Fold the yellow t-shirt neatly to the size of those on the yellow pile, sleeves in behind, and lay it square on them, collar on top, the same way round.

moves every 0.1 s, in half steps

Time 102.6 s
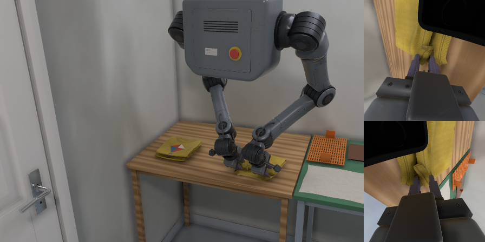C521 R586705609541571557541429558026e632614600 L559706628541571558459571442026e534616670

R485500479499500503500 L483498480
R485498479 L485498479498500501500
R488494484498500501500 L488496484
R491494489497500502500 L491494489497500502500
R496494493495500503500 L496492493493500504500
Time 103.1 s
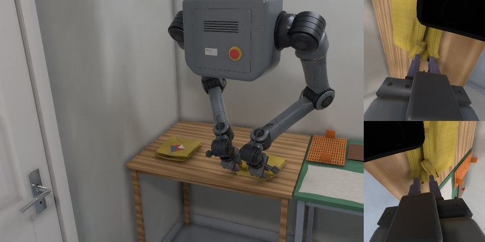C521 R582705604540572556542431559026e631616598 L556705623540572557459569441026e533617668

R499488498493500504500 L499488498492500507500
R500484500491500505500 L500484500492500507500
R499480498491500508500 L499480498491500505500
R500474500491498508500 L499476498490500506500
R501470502491500505500 L500472500491500508500
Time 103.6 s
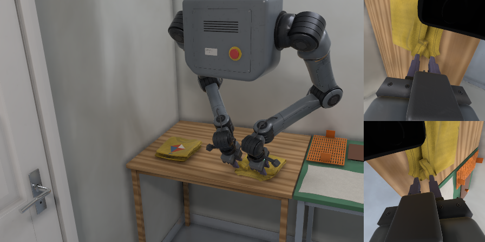C521 R582699604535579550546439565026e638614596 L555700622535579550455561435026e528616675

R500470500491500505500 L501470502492500507500
R499474498494500506500e525498476 L500474500493500504500
R500482500496500505500e518500480 L500480500
R500492500e508500490 L500490500498500501500
Re502500499
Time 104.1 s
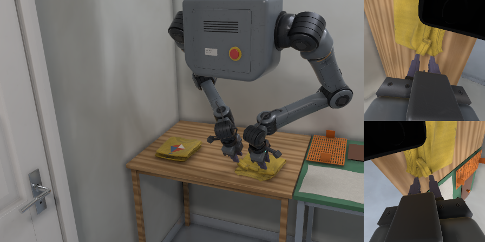C521 R582694604532583546548444568026e645613590 L556694622532583546452556432026e522615679

hold
hold
R502500503497500502506 L504500502497500502507
R504502507490500506518 L506502506491500505518
R507502512484500509500 L509504511485500511500
